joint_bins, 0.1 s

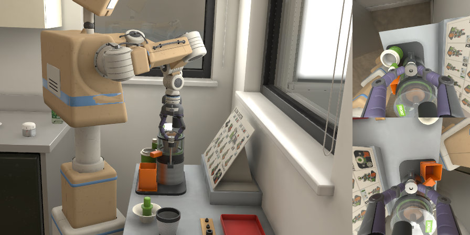R joints 102 -2 -117 94 -62 10 40, 349 -63 1014, 0 0 -100, -83 56 0, 24, tips 0 -21 146, 0 20 146. L joints 97 1 -117 68 -67 16 -55, 445 111 1014, 0 0 -100, 83 -56 0, 24, tips 0 21 146, 0 -20 147. Torso joints 646. Base. Camera -460 -1454 1525, 49 83 -26, 86 -50 4

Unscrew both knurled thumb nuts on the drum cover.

132 126 122 128 135 131 85 19 128 127 128 128 129 128 123 129 137 125 121 121 169 19 128 128 128 128 126 129 128 128 128 128
